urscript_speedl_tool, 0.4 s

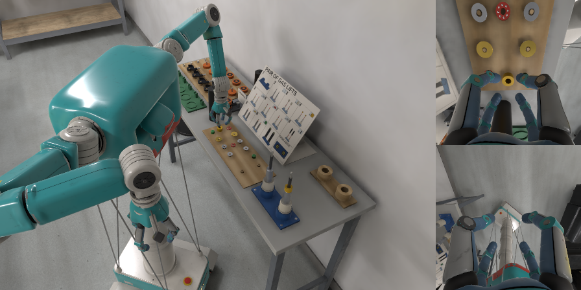R -150 683 451, 0 100 0, -92 0 39, 62, tips 0 -38 123, 38 0 123, 0 38 123, -38 0 123. L 6 1055 1323, 0 100 0, -34 0 -94, 39, tips 0 27 123, 26 0 123, 0 -26 123, -26 0 123. Base. Camera 1120, -1 67 74, 100 1 0

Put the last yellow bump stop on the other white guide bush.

speedl(in_tool([0.000, 0.000, 0.000, 0.00, 0.00, 0.00]), a=5) # right
rq_move(129) # right
set_thumb([0.000, 0.000, 0.000]) # right
set_index([0.000, 0.000, 0.000]) # right
set_middle([0.000, 0.000, 0.000]) # right
set_ring([0.000, 0.000, 0.000]) # right
speedl(in_tool([-0.023, -0.022, 0.015, 0.00, 0.00, 0.00]), a=5) # left
rq_move(175) # left
set_thumb([0.000, 0.000, 0.000]) # left
set_index([0.000, 0.000, 0.000]) # left
set_middle([0.000, 0.000, 0.000]) # left
set_ring([0.000, 0.000, 0.000]) # left
set_base([0.000, 0.000, 0.000])
